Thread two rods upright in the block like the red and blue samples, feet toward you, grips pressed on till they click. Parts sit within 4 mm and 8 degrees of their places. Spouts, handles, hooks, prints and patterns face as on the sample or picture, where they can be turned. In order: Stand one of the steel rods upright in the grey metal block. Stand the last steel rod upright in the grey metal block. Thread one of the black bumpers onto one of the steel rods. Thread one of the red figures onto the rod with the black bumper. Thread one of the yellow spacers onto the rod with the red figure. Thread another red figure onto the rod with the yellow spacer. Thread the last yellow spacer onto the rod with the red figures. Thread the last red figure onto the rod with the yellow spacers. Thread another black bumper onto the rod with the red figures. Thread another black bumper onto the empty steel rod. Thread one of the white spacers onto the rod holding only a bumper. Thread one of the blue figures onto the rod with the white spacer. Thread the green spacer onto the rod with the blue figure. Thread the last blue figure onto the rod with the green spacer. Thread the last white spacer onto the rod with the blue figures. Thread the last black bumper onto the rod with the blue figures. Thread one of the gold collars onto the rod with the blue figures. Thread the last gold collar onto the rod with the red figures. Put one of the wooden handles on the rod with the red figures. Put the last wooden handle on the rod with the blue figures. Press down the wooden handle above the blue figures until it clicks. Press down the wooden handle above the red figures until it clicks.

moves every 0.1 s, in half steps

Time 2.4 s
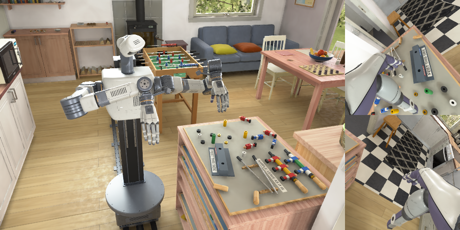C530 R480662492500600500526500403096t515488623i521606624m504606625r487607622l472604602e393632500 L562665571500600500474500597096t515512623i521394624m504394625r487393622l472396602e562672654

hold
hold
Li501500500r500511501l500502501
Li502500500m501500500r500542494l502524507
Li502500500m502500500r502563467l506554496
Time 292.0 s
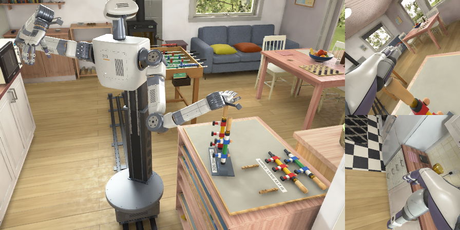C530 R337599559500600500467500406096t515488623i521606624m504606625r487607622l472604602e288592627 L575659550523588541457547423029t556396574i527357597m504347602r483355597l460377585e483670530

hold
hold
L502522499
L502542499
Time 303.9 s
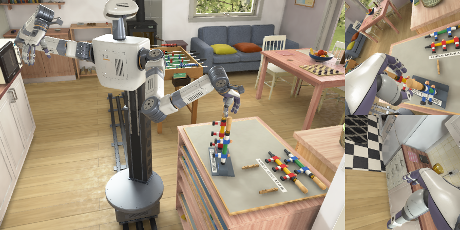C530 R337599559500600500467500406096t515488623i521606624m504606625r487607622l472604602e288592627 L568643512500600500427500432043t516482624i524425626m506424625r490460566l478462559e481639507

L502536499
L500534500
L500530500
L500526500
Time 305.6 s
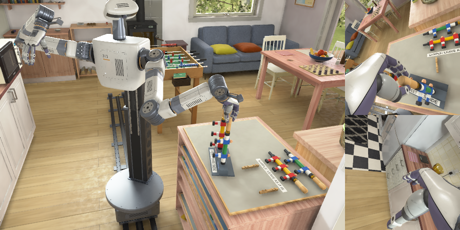C530 R337599559500600500467500406096t515488623i521606624m504606625r487607622l472604602e288592627 L568652512500600501427500432017t515470624i525438625m506436625r490460562l479460556e479644510

Lr500500497l500500498
Lt503472489i496515495m500516493r500500497l500499498
Lt502475491i496513496m500514494r500499497l500499498
Lt502481494i497510497m500512496r500499497l500499498
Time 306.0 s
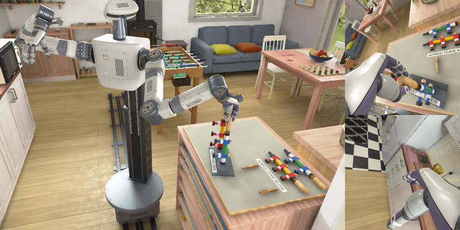C530 R337599559500600500467500406096t515488623i521606624m504606625r487607622l472604602e288592627 L568652512500600500427500432017t515470624i524438625m505436625r490459558l478459553e479644510

L500494500l500499498
L500490500t502481494m500511496r500499498l500499498
L501488502t502481494i498509497
L499490503t501482494m501510495r499498499
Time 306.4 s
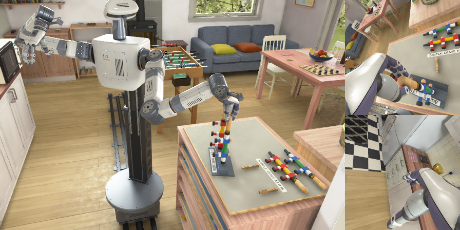C530 R337599559500600500467500406096t515488623i521606624m504606625r487607622l472604602e288592627 L568651512500600500427500432018t515470624i524438625m505437626r490458556l478458551e479643509

L498494501t502479493i498511497m501511495
L500494500t502475491i498513496m500513494
L500496500t503471489i497515495m499515493
hold
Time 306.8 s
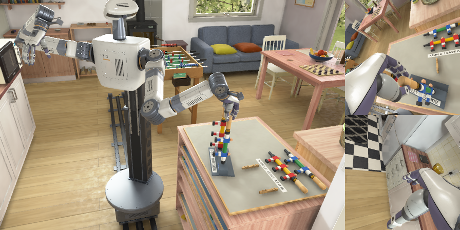C530 R337599559500600500467500406096t515488623i521606624m504606625r487607622l472604602e288592627 L568650512500600500427500432017t515470624i524439626m505437626r490457556l478458551e479643509

Lt503473489i497513495
Lt503474490
Lt502476491i498512495m501513494
L498500501500504500500
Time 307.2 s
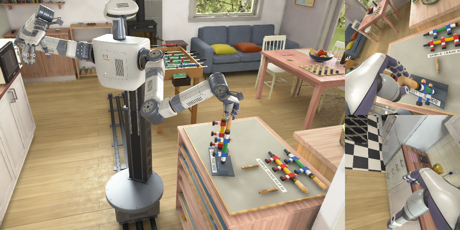C530 R337599559500600500467500406096t515488623i521606624m504606625r487607622l472604602e288592627 L568650512500600500427500432017t515470624i525439625m506436626r490457556l478458551e479643509

L498504501500506500500t502477492i497512496
L500504500499508498500i497511496
L500504500499508498500
L500504500500506500500
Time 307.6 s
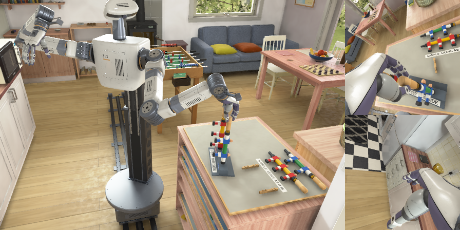C530 R337599559500600500467500406096t515488623i521606624m504606625r487607622l472604602e288592627 L568651512500600500423500436018t515470624i524438625m506436626r490457556l478458551e478644510

L498506501500506500500t502483495i498509497m499510496
Lt500494499i499503499m500503499
L500500500t500501500i500499500m500499500
Lt500503500i500496500m501497500
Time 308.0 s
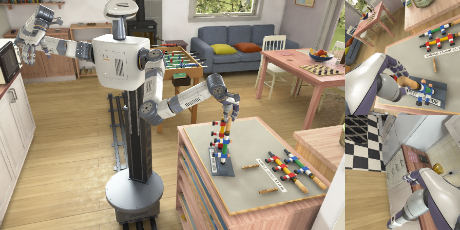C530 R337599559500600500467500406096t515488623i521606624m504606625r487607622l472604602e288592627 L568652512500600500422500438020t515472624i524437625m506435626r490457556l478458551e478645510

Lt500504500i500495500m500495500
Lt500512500i500487500m500488500r500502504l500502504
Lt500509500i500490500m500490500r500501504l500501503
Lm500495500r500502507l501502505
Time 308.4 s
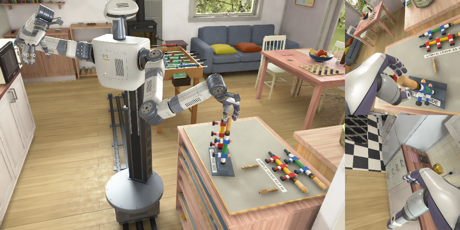C530 R337599559500600500467500406096t515488623i521606624m504606625r487607622l472604602e288592627 L568652512500600500422500438043t514482624i524425625m506424626r490459560l478460554e478645510

Lt500501500l501500503
Li499500500m500501499r500500503l500500503
Lr500500502l500500502
Lr500500502
Ll501500501
Lr500500501l501500501
hold
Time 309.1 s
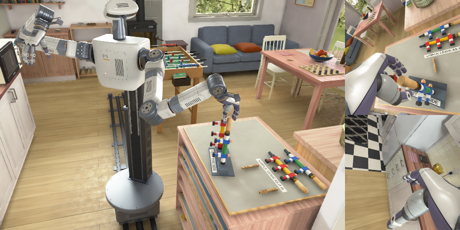C530 R337599559500600500467500406096t515488623i521606624m504606625r487607622l472604602e288592627 L568652512500600500422500438043t514482624i523425625m506425625r490460566l479460559e478645510

L498496501
L497476502l500501501
L492454507t501505500i500494500m500494500
L474434522t501513500i500486500m500486500
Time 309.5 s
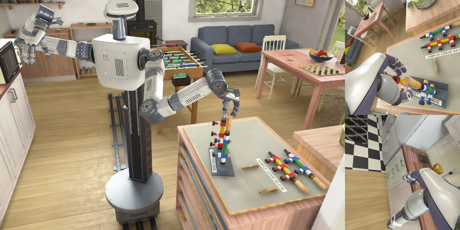C530 R337599559500600500467500406096t515488623i521606624m504606625r487607622l472604602e288592627 L567646513500600500422500438049t515485625i523421625m506421625r490460566l478461560e478642509

L455424538
L444426546t500508500
L444434546
L457450537
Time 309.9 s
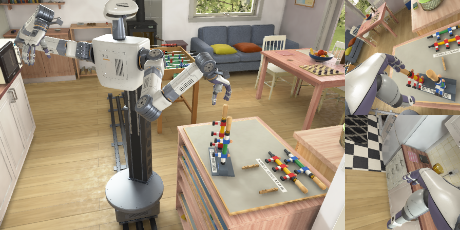C530 R337599559500600500467500406096t515488623i521606624m504606625r487607622l472604602e288592627 L556630522501600499422500438070t515496625i523411625m506411625r490460566l478461560e474637507

L471466526501500502500
L486484512
hold
hold
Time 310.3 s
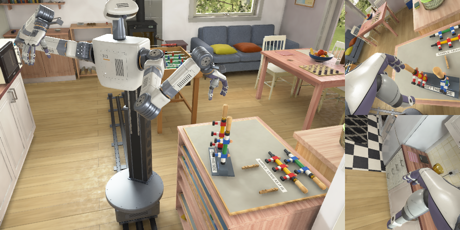C530 R337599559500600500467500406096t515488623i521606624m504606625r487607622l472604602e288592627 L553627525500600500422500438070t515496625i523411625m506411625r490460566l478461560e473634506

hold
L500498500
hold
hold
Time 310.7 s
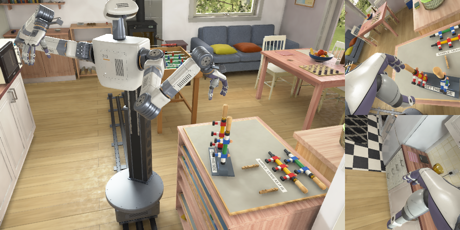C530 R337599559500600500467500406096t515488623i521606624m504606625r487607622l472604602e288592627 L553627525500600500422500438070t515496625i523411625m506411625r490460566l478461560e473634506

hold
hold
hold
hold
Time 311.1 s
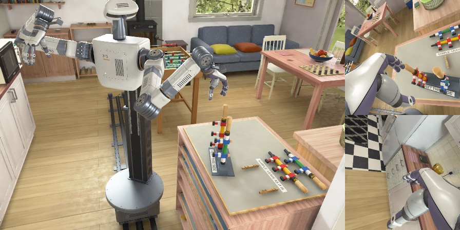C530 R337599559500600500467500406096t515488623i521606624m504606625r487607622l472604602e288592627 L553627524500600500422500438070t515496625i523411625m506411625r490460566l478461560e473634506

hold
hold
hold
hold
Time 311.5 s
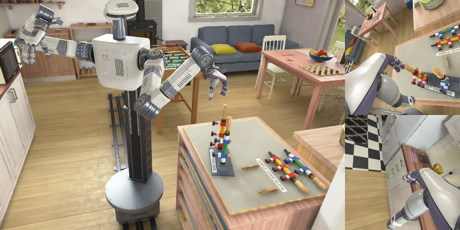C530 R337599559500600500467500406096t515488623i521606624m504606625r487607622l472604602e288592627 L553627524500600500422500438070t515496625i523411625m506411625r490460566l478461560e473634506

done
